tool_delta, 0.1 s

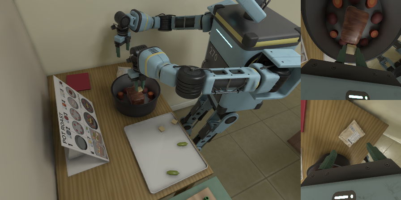R -125 631 1016, 0 100 0, 48 0 88, 92. L -5 658 710, 4 100 -6, 89 -1 46, 26. Base. Camera 808, 6 72 69, 100 -8 0

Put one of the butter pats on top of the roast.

R500500500 L537501500501496507499 B500500500
